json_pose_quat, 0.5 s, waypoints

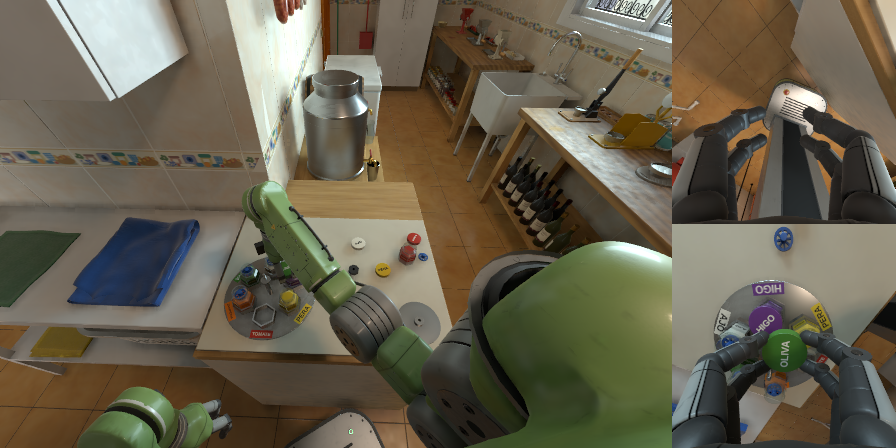R 518 -81 153, -1 -1 -100, -100 1 1, 32, tips 19 -23 145, 18 25 146, -18 25 146, -18 -23 146. L 243 188 98, 0 0 -100, 36 -93 0, 40, tips 18 28 147, 18 -28 146, -18 -28 146, -18 28 147. Base. Camera 103 -35 764, 61 -30 -74, -45 -89 0
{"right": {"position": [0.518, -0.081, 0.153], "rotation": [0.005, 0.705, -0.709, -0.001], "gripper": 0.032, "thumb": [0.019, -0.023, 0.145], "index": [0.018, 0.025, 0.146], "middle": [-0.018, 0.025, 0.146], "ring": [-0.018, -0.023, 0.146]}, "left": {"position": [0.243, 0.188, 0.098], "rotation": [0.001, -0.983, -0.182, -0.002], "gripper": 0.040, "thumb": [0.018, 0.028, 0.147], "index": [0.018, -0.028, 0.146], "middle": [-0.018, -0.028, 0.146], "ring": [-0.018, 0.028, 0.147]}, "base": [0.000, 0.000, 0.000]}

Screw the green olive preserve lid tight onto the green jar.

{"right": {"position": [0.605, 0.013, 0.140], "rotation": [0.001, 0.845, -0.535, 0.001], "gripper": 0.018, "thumb": [0.018, -0.003, 0.138], "index": [0.018, -0.006, 0.133], "middle": [-0.018, -0.005, 0.134], "ring": [-0.018, 0.008, 0.131]}, "left": {"position": [0.243, 0.189, 0.098], "index": [0.018, -0.028, 0.147], "middle": [-0.018, -0.028, 0.147]}}
